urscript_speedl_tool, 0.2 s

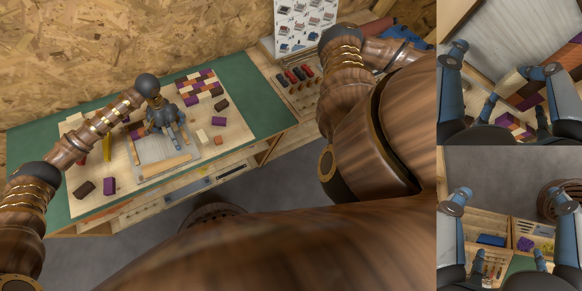R 680 607 245, 0 100 0, -100 0 10, 195, tips 0 -110 179, 109 0 179, 0 109 179, -109 0 179. L -228 776 451, 3 100 1, -90 3 -42, 68, tips 0 44 178, 115 0 177, 0 -44 179, -116 0 177. Base. Camera 835, 0 91 42, 100 0 0

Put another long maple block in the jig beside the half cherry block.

speedl(in_tool([0.000, 0.000, 0.000, 0.00, 0.00, 0.00]), a=5) # right
rq_move(0) # right
set_thumb([0.000, 0.000, 0.000]) # right
set_index([0.000, 0.000, 0.000]) # right
set_middle([0.000, 0.000, 0.000]) # right
set_ring([0.000, 0.000, 0.000]) # right
speedl(in_tool([-0.011, -0.012, 0.008, 0.00, 0.00, 0.00]), a=5) # left
rq_move(186) # left
set_thumb([0.000, 0.005, 0.005]) # left
set_index([0.022, 0.000, -0.006]) # left
set_middle([-0.001, -0.002, 0.005]) # left
set_ring([-0.022, 0.000, -0.010]) # left
set_base([0.000, 0.000, 0.00])
